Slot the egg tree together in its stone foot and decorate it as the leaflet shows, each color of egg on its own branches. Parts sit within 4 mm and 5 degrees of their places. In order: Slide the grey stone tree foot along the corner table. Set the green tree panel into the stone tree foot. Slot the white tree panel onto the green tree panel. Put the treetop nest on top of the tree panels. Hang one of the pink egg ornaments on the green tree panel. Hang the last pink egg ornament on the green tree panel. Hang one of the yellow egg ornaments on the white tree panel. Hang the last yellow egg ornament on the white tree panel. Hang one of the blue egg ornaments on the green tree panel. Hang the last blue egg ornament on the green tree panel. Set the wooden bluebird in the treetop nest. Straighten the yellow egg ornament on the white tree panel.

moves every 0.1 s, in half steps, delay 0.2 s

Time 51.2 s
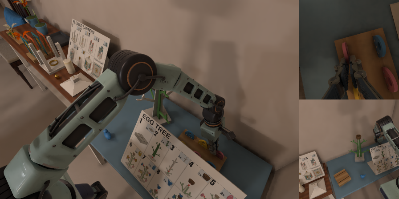C549 R574679328525594477433499426005e489560324

R497426504500496500500
R495410509500494500500
R491398522500492500500
R487398533498492501500
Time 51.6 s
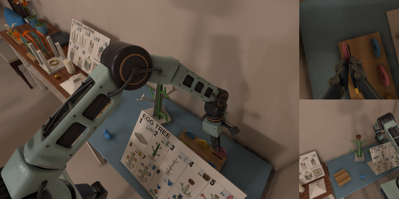C549 R574665329526594478435500424005e485551322

R481402544498490501500
R476406553498488501500
R473412559500486500500
R471416565500486500500
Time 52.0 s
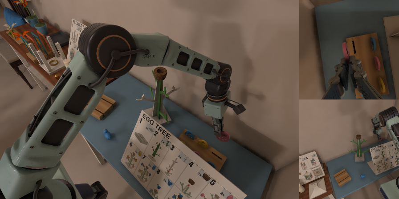C549 R570643338528594480441500419005e477541320

R465422572500486500500
R461430576498484501500
R455436579497480499500
R453442582499478498500
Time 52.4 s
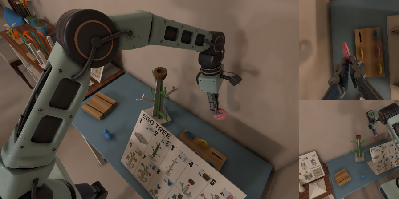C549 R563626353530594483451500413005e470536320

R447452585500478500500
R445460584500478500500
R441472586499476498500
R435482586499474498500
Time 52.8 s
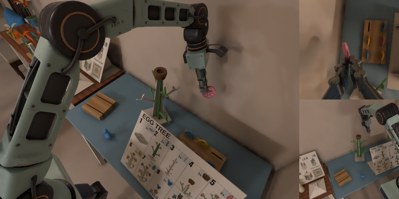C549 R552615372533594488466499406005e464534323

R430492586500472500500
R430502582500474500500
R428512581502474499500
R426522577501476497500
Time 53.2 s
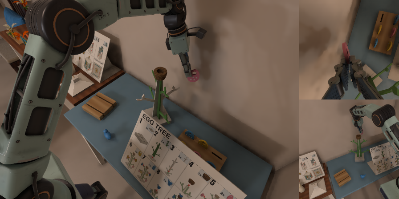C549 R537613390536593494486499401005e457535327

R423532572500476500500
R424540569500476500500
R424548565500478500500
R423552561502480499500
